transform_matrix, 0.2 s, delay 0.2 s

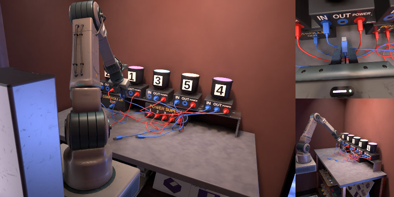R 633 208 145, 58 -1 -82, -1 -100 1, 15. Base. Camera -385 -375 502, 88 37 -30, 41 -91 6
matrix: 0.816 -0.011 0.578 0.633 -0.005 -1.000 -0.012 0.208 0.579 0.007 -0.816 0.145; gripper: 0.015
base: 0.000 0.000 0.000

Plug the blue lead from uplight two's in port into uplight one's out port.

matrix: 0.817 -0.011 0.577 0.653 -0.004 -1.000 -0.012 0.208 0.577 0.007 -0.817 0.147; gripper: 0.000
